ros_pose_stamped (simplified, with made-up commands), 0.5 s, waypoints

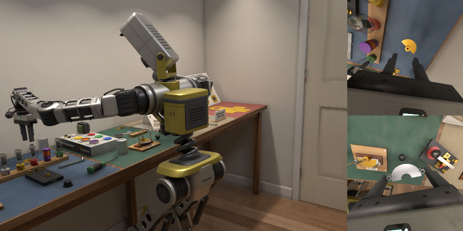R 320 -200 145, 2 1 -100, 47 -88 0, 100. L 549 431 112, -1 -1 -100, 97 24 -1, 42. Base. Camera -937 915 501, 70 -68 -21, -70 -71 -4
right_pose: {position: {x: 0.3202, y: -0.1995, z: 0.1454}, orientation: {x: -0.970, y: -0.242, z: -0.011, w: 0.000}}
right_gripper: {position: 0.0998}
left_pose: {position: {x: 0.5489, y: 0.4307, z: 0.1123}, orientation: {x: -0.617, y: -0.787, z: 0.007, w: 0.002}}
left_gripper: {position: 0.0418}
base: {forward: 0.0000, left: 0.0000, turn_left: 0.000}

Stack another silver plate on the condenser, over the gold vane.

right_pose: {position: {x: 0.3127, y: -0.1501, z: 0.1454}, orientation: {x: -0.730, y: -0.683, z: -0.012, w: 0.011}}
right_gripper: {position: 0.0916}
left_pose: {position: {x: 0.5588, y: 0.4293, z: 0.0383}, orientation: {x: -0.641, y: -0.767, z: 0.003, w: 0.000}}
base: {forward: 0.0001, left: 0.0000, turn_left: 0.000}
